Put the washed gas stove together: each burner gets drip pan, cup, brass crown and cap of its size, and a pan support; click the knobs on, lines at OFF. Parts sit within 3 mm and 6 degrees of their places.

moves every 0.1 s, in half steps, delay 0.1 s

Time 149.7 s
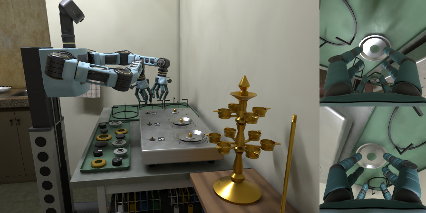C514 R475580608515598513433500574046t519469631i519531631m481530631r481470631e454536525 L497580628485598486567500426045t518531631i519470631m481470631r481530631e436519666

hold
R499498496 L499496496
R499502497 L499502497
R498530499500502500500 L499530497500502500500
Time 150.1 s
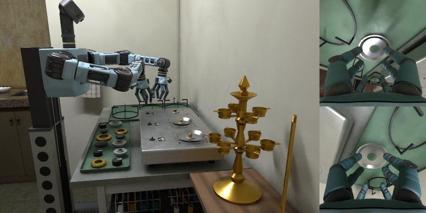C514 R476580607514598514433499574046t519469631i519531631m481530631r481470631e454536525 L498580628484598486567500425045t518531631i519470631m481470631r481530631e436519666

R501564498 L502564494
R503584497500504500500 L503582492500504500500
R504584495 L505584491
R501568496 L503568492
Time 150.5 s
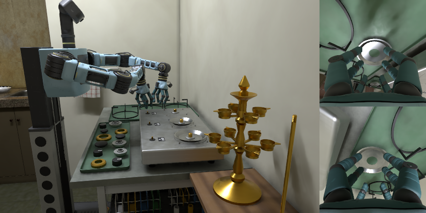C514 R476589607514598513434500575046t519469631i519531631m481530631r481470631e453539525 L498589627484598486566500425045t518531631i519470631m481470631r481530631e437522665

R499550496 L497550495
R499532497 L497532497
R499518497 L497518497
R499510497
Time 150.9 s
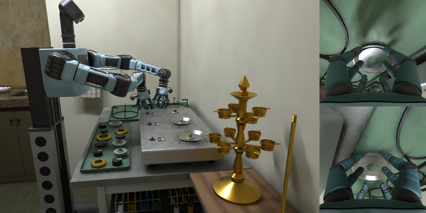C514 R477597607515598513435500576046t519469631i519531631m481530631r481470631e451543525 L498597627484598486565500424045t518531631i519470631m481470631r481530631e438526663

hold
hold
hold
hold
R498510499501500498500 L499512496
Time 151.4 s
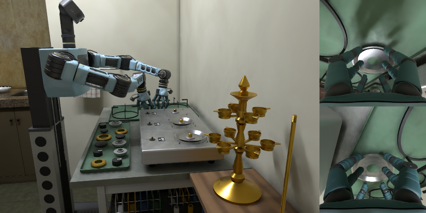C514 R477598607515598513435500576046t519469631i519531631m481530631r481470631e451543525 L498598627484598486565500424045t518531631i519470631m481470631r481530631e438526663

R500522500501498498500 L500524494501498498500
R500532500 L500534494
R500532500501498498500 L499534496
R504524501 L494524494
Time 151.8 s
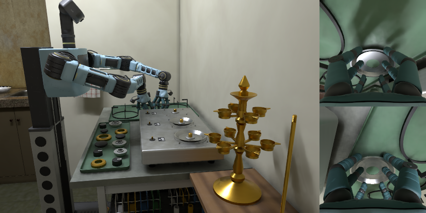C514 R477602607515598513434500575046t519469631i519531631m481530631r481470631e450544525 L499602626485598486566500425045t518531631i519470631m481470631r481530631e439527662

R507514504 L491514491
R508504507 L487504489
R508502507 L487502489
R508502507
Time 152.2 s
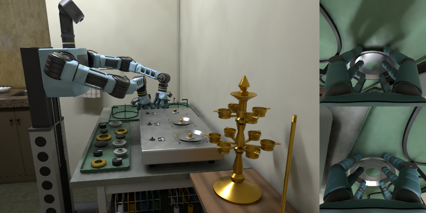C514 R478604608515598513434500575046t519469631i519531631m481530631r481470631e450545527 L498604625485598487566500425045t519531631i519470631m481470631r481530631e439529662

R507502504 L494502494499500502500t500499500
Rt499501500i500499500
hold
hold
R504490501 L494490494
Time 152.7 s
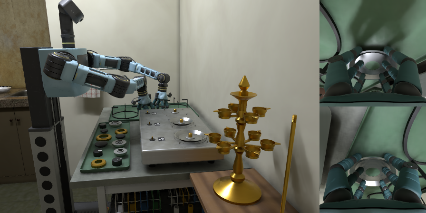C514 R478604608515598513434500575046t519469631i519531631m481530631r481470631e449545528 L498604625485598487566500425046t519531631i519469631m481470631r481530631e438529662

R504476501i500498501 L494476494t499498500
R507450498t499502500 L497450489
R508424490503498499500 L500424481
R521396467503494499500i500497500 L508398463500494500500t499498500
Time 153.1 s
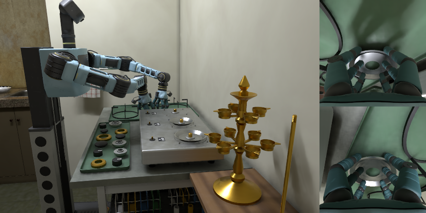C514 R479601609515598513434500575048t519468631i519532632m481530631r481470631e450544527 L498602625485598487566500425047t519531631i519468631m481470631r481530631e438527663

R539382441503486499500 L521384442500486500500i500503500
R561388411503470499500i500496499 L533390420499470502500
R580406387502454501500t499503500 L540408406499454502500t499498500i500504500
R589430378500442500500i500495499 L540432399499442502500e538472443
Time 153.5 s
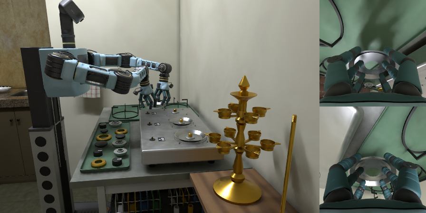C514 R483586602515598515429500571048t519468631i519532632m481530631r481470631e455538519 L501586619486598486571500429047t519531631i519467631m481470631r481530631e441522660

R591450378500436500500 L535452400498436499500i500505500e533476444
R590464382501434498500 L531466401498434499500i500505500
R588470386503432499500i500495499 L527474399498432499500i500506500
R593476385503432499500t499504500i500494499 L530478392498432499500
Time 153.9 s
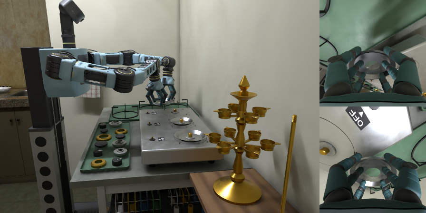C514 R497577583509598518411500545047t519469631i519532631m481530631r481470631e459534504 L508577605491598483589500455047t519531631i519468631m481470631r481530631e446518652

R595480384503432499500 L533482387498434499500
R589488390503442499500 L536490385498442499500
R577496401501452498500 L535498394498454499500i500506499
R557510424501470498500i500493499 L529510413499470497500t499496499
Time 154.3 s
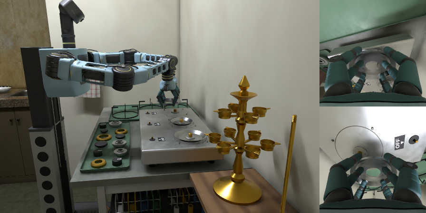C514 R512574565502598521401499511047t518469632i519532631m481530631r481470631e459530497 L514575590497598481599501489047t519532631i519469632m481470631r481530631e451516642

R536518449t499504499 L521520437
R517520474 L511520461
R507516492i500493499 L503516478
Rt500504499i500492499 L497510489498500499500
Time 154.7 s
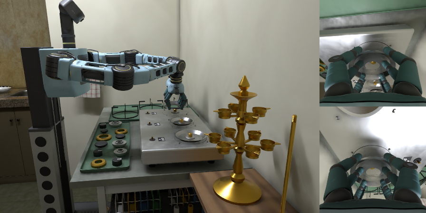C514 R520577554499598521400500498046t518469631i519532631m481530631r481470631e459530496 L519577579500598481600500502045t519531631i519469631m481470631r481530631e454518631

hold
hold
Li500505499
L496498492
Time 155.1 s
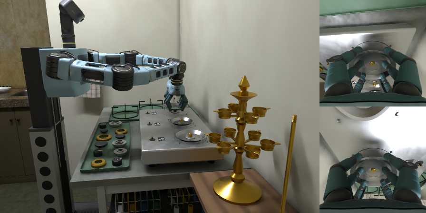C514 R520578554499598520400500498045t519470631i519532631m481530631r481470631e459530496 L519579578501598480600500503045t519531631i519470631m481470631r481530631e454519630

Rt500502500i500492498
hold
R496498505 L496500494
R496510507i500493499 L496512494t499496500
R496524507i500493499 L496524494
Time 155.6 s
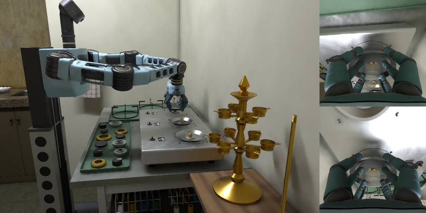C514 R520578553500598520400500498044t519470631i519530630m481530631r481470631e459530496 L520579578501598480600500503044t518531631i519470631m481470631r481530631e454519630

R496530507 L496532494
R496530505t499502500 L496530494i500503499
R496522505i500494500 L494524494t499495499
R496514505 L493516496
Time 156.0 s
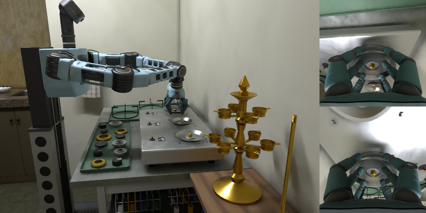C514 R520583554499598520400500498044t519469631i519530630m481530631r481470631e459532496 L520583578500598480600500503044t518531631i519471631m481470631r481530631e454521630

R496506499 L493506502i500503500
R496500492 L495500509i500502500
R497500491 L495500509
Lt500498500
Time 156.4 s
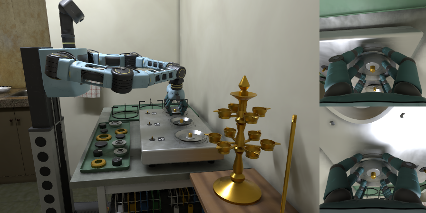C514 R520584553500598521400500498041t518471631i519528631m481530631r481470631e459533496 L519585579501598480600500502039t518528631i519472630m481470631r481530631e454522630

Ri500498500 Lt500500501i500500501
Ri500501500 Lt500501501i500499501
Rt501499500 Lt501502500i500498501
Ri500502500 Lt501503500
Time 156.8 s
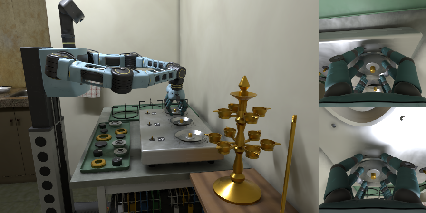C514 R520584552500598521400500498038t518471631i519526631m481530631r481470631e459533495 L519584579501598480600500502038t518527631i519472631m481470631r481530631e454522631

Ri500503500 Lt501503500i500497500
Rt500494500i500508500m500505500r500495500 L497500501t500499500i500501500m500501500r500499500
R496494499t500488500i500514500m500509500r500491500 L497494501t500495499i500506499m500506499r500494499
R496488499t500487500i500511500 L499488504t500493499i500509499m500509499r500491499
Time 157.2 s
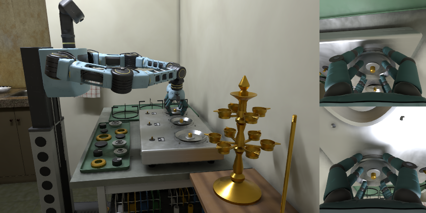C514 R520584552500598521400500498046t519468631i519531631m481532631r481468631e459533495 L519584580500598480600500502040t519529631i519472631m481470631r481530631e454522631

R496476499 L497478501
R493468496500498500500t500499500i500502500 L495468503t500503501i500496501m500497501r500502501
R475464481500494500500t500502500 L478458510i500492501m500495501
R459468470500492500500 L465458518502502501500i500493501
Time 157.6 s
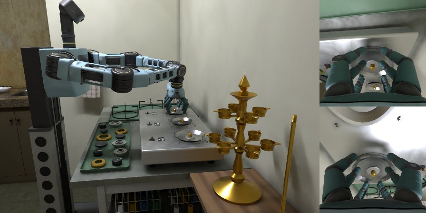C514 R520581552500598521400500497064t519459631i519539631m481539631r481461631e459532494 L519581580501598480600500502032t519525631i519477631m481475631r481525631e454520631

R461478470500492500500 L467468516
Li500499500
L491492503500502500500
R494498498
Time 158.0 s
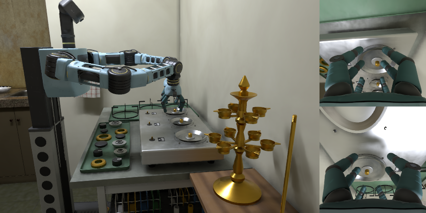C514 R515577548499598521400501494063t519460631i519539631m481539631r481461631e457532487 L515577582500598481600500501040t519528631i519472631m481472631r481528631e452517637

hold
hold
L496498501
hold
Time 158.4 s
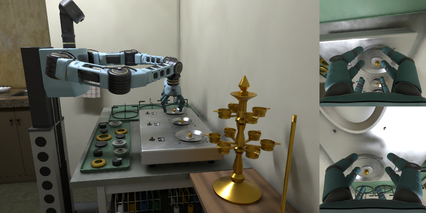C514 R515577548499598521400500493063t519460631i519539631m481539631r481461631e457532486 L515577582500598480600500501040t519528631i519472631m481472631r481528631e452517638

hold
R484500491
R471500480500496500500
R447500461498486499500
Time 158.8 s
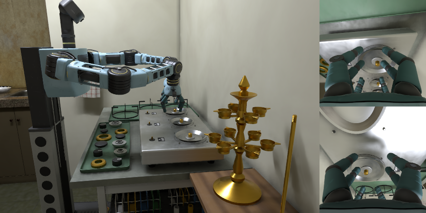C514 R514578547499598521400500493063t519460631i519539631m481539631r481461631e457532486 L515577582500598480600500501040t519528631i519472631m481472631r481528631e452517638

R430500445496474499500
R409500430492458499500
R396500419490442499500
R390500417490432499500
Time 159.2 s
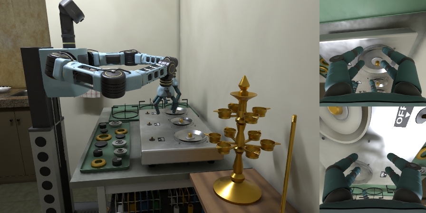C514 R504578539497598518402501479063t519460631i519539631m481539631r481461631e453533475 L515577582500598480600500501040t519528631i519472631m481472631r481528631e452517638

R392500418488426498500
R396500421489424496500
R399502424489424496500
R399500424489424494500
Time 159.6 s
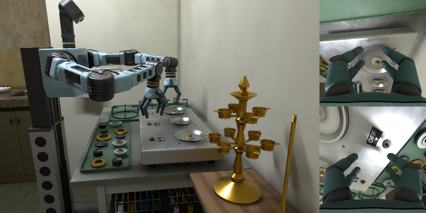C514 R487578526495599510417502444063t519460631i519539631m481539631r481461631e445533461 L515577582500598480600500501040t519528631i519472631m481472631r481528631e452517638

R397500424489424494500
R392504420492424493500
R389510417492426493500
R385526413494432494500
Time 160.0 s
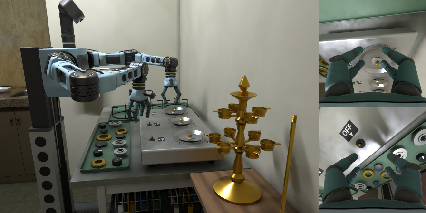C514 R472578513497600503446501416063t519460631i519539631m481539631r481461631e434531449 L515577582500598480600500501040t519528631i519472631m481472631r481528631e452517638

R389544417496440494500
R407562431497458497500
R430570449499474497500
R457568471498488499500
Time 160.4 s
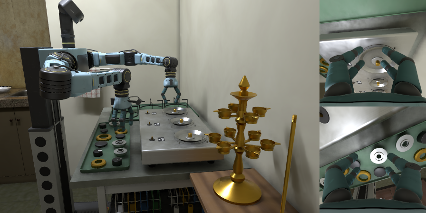C514 R456586500500600501474501404063t519460631i519539631m481539631r481461631e416526437 L515576582500598480600500501040t519528631i519472631m481472631r481528631e452517637

R477556486
R489540494
R494524498
R496514501
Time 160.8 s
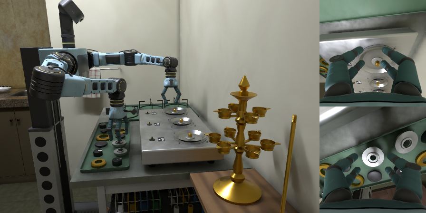C514 R453594497500600500477500403063t519460631i519539631m481539631r481461631e410526435 L515577582500598481600500501040t519528631i519472631m481472631r481528631e452518637

hold
hold
hold
hold
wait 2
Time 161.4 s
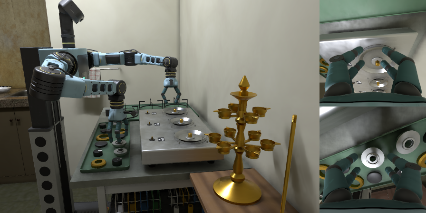C514 R452596497500600500477500403063t519460631i519539631m481539631r481461631e410526435 L515577582500598481600500501040t519528631i519472631m481472631r481528631e452517637

R499498504
R498498506
hold
hold
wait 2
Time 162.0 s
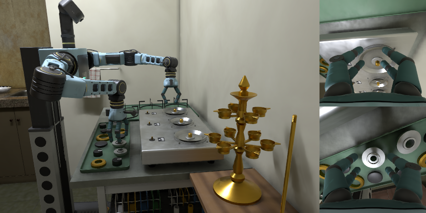C514 R452596498500600500477500403063t519460631i519539631m481539631r481461631e410527435 L515577582500598481600500501040t519528631i519472631m481472631r481528631e452517637

R498512499
R497526497
R497534497
R496534499501500498500
R497526501
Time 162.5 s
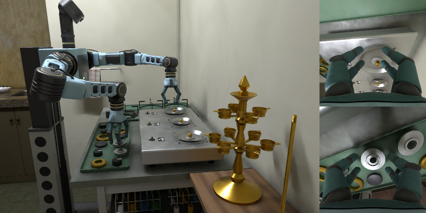C514 R452599498500600500477500403063t519460631i519539631m481539631r481461631e411527436 L515577582500598481600500501040t519528631i519472631m481472631r481528631e452517637

R497518501
hold
hold
hold
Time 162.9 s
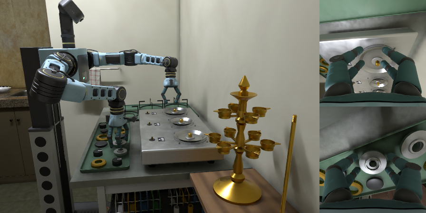C514 R452602498501600500477501403063t519460631i519539631m481539631r481461631e411528436 L515577582500598481600500501040t519528631i519472631m481472631r481528631e452517637

hold
R497498501500502500500t500512500i500488500m500488500r500512500
hold
R499498502500504500500t500512500i500488500m500488500r500512500
Rt500501499i500497499m500497499r500502499
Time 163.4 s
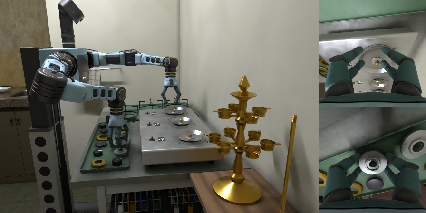C514 R452602497501600500476501403049t519468631i519533631m481532631r481468631e411528436 L515577582500598481600500501040t519528631i519472631m481472631r481528631e452517637

Rt500504499i500492498m500492498r500507498
R497498501t500508498i500486497m500487497r500512497
R497490501
R497478501i500488498
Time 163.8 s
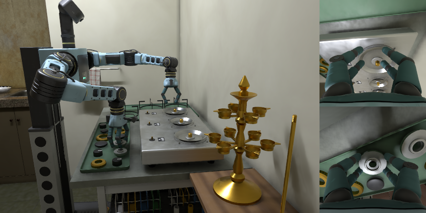C514 R452603498501600500475501403047t519469631i519531631m481531631r481469631e411528436 L515577582500598481600500501040t519528631i519472631m481472631r481528631e452517637

R502454501
R509432499
R528406490
R554390484
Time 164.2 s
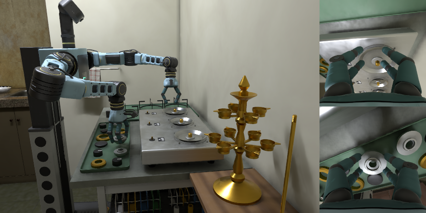C514 R453595497501600501475501403047t519469631i519531631m481531631r481469631e410527435 L515577582500598481600500501040t519528631i519472631m481472631r481528631e452517637

R585396473
R611412465500498500500
R630440459e564508523
R640460454e574508531
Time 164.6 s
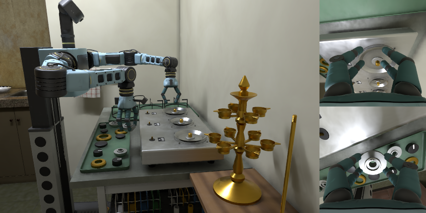C514 R467580493500600500475501403046t519469631i519531631m481531631r481469631e413525436 L515577582500598481600500501040t519528631i519472631m481472631r481528631e452517637

R646474454
R647482452
R647486452499498497500
R647488452
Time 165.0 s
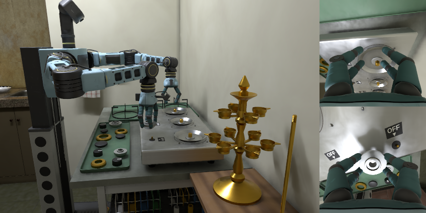C514 R490576485500600501476501403046t519469631i519531631m481531631r481469631e425526441 L515577582500598481600500501040t519528631i519472631m481472631r481528631e452517637

R649490452
R646490454
R630492457
R609494464
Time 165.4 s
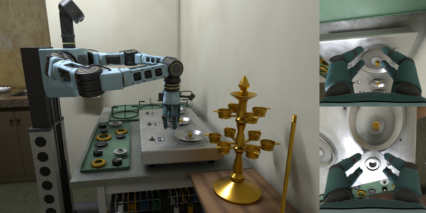C514 R513575478499600502477502403046t519469631i519531631m481531631r481469631e439527452 L515577582500598481600500501040t519528631i519472631m481472631r481528631e452517638

R581498472
R558502479
R536506487
R519506494
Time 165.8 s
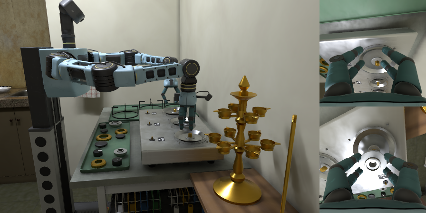C514 R527574474500600502477502403046t519469631i519531631m481531631r481469631e449525464 L515577582500598481600500501040t519528631i519472631m481472631r481528631e452517638

R507506498
hold
hold
R497498501
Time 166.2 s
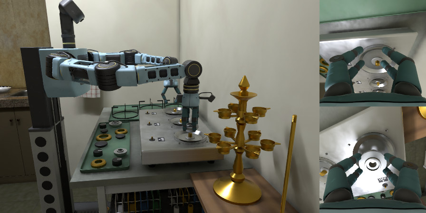C514 R529576473501600501477501403046t519469631i519531631m481531631r481469631e451525468 L515577582500598481600500501040t519528631i519472631m481472631r481528631e452517638

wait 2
R496502501498498499500
R496508501
R496522501497498501500
R495530503499498502500
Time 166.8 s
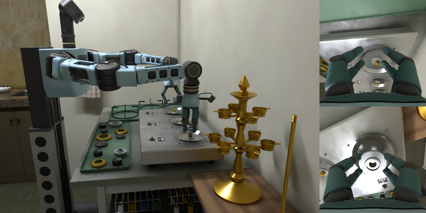C514 R529576473501600500477500403046t519469631i519531631m481531631r481469631e451525468 L515577582500598481600500501040t519528631i519472631m481472631r481528631e452517638

R495530503
R495522503
R496512501
R495506503
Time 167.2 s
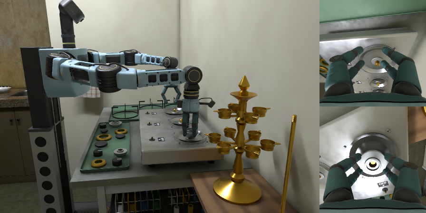C514 R529581473500600500478500402046t519469631i519531631m481531631r481469631e452527469 L515577582500598481600500501040t519528631i519472631m481472631r481528631e452517638

hold
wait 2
R497498501t500505499i500491498m500491498r500509498
R497494501t500502500i500497500m500497500r500503500
R497480501t500499500i500501500m500501500r500499500
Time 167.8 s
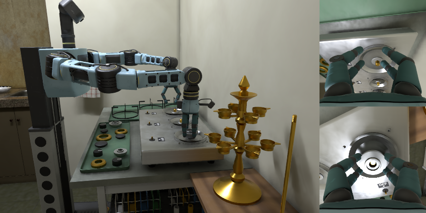C514 R529582473500600500478500402046t519469631i519532631m481531631r481469631e452527468 L515577582500598481600500501040t519528631i519472631m481472631r481528631e452517638

R493466502t500497500i500503500m500503500r500497500
R476452503t500495500i500505500m500505500r500495500
R448450504500498500500t500493500i500507500m500508500r500492500
R410466504500494500500t500495500i500505500m500506500r500494500
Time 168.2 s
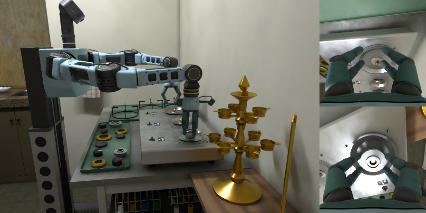C514 R528578473500600500478500402053t519466631i519535631m481534631r481466631e451526467 L515577582500598481600500501040t519528631i519472631m481472631r481528631e452517638

R377484503500490500500m500503500
R351504503500486500500r500499500
R341514504501482503500
R338520505501480503500
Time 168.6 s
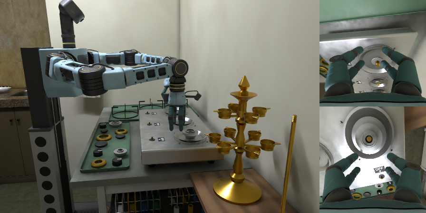C514 R513574473501600499482499402062t519461631i519539631m481539631r481461631e439527451 L515577582500598480600500501040t519528631i519472631m481472631r481528631e452517638

R337524507501478503500
R337528507501478504500
R337530507501478504500
R342538507501482504500
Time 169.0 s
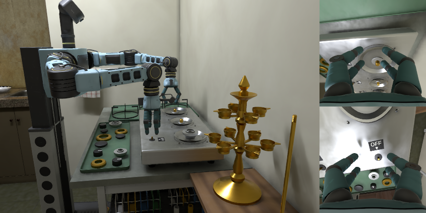C514 R488578473502600499493499400062t519461631i519539631m481539631r481461631e419525438 L515577582500598480600500501040t519528631i519472631m481472631r481528631e452518637

R348548507501484503500
R372558506
R399564505501492503500
R434560503
